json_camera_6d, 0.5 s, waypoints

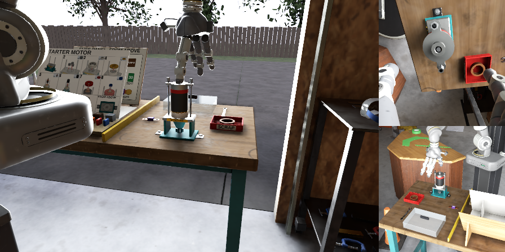R 6 -170 805, -2 94 34, 38 -31 87, 149, tips 0 -87 177, 30 124 157, 0 85 178, -30 121 160. Base. Camera 329, 1 -94 -34
{"arm": {"position": [0.006, -0.170, 0.805], "rotation": [-0.925, -0.141, 0.354, 0.380, -0.305, 0.873], "gripper": 0.149, "thumb": [0.000, -0.087, 0.177], "index": [0.030, 0.124, 0.157], "middle": [0.000, 0.085, 0.178], "ring": [-0.030, 0.121, 0.160]}, "base": [0.000, 0.000, 0.000]}

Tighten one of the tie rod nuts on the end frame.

{"arm": {"position": [0.006, -0.187, 0.799], "rotation": [-0.932, -0.134, 0.336, 0.361, -0.309, 0.880], "gripper": 0.113, "thumb": [0.000, -0.072, 0.176], "index": [0.030, 0.124, 0.157], "middle": [0.000, 0.062, 0.178], "ring": [-0.030, 0.125, 0.157]}, "base": [0.000, 0.000, 0.000]}
